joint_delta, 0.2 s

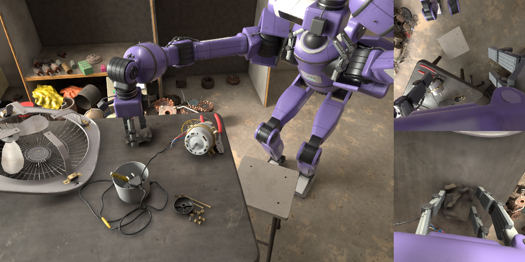R joints 121 66 -48 56 77 -108 -120, 801 -334 739, 0 0 -100, -70 -71 0, 69. L joints 168 71 -69 106 -48 115 -97, 479 93 1006, 0 0 -100, 0 100 0, 128. Torso joints 105. Camera 1259 302 1433, -58 -46 -67, -62 78 0

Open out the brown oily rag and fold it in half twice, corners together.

R495504502507502501502496 L500499500499500500500500
